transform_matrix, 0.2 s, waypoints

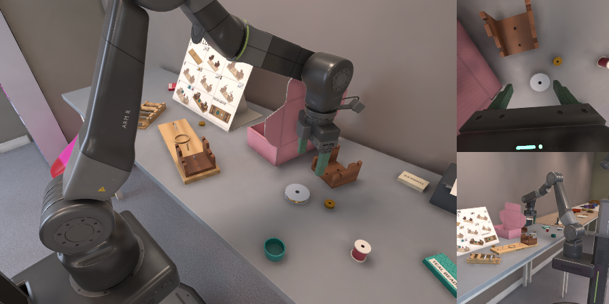R 551 -216 108, 0 0 -100, -52 -86 -1, 85. Base. Camera 54 -440 514, 55 59 -59, 72 -70 -3
matrix: 0.856 -0.517 0.004 0.551 -0.517 -0.856 0.004 -0.216 0.002 -0.006 -1.000 0.108; gripper: 0.085
base: 0.000 0.000 0.000

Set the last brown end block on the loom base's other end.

matrix: 0.871 -0.491 0.003 0.580 -0.491 -0.871 0.005 -0.224 0.000 -0.005 -1.000 0.114; gripper: 0.110
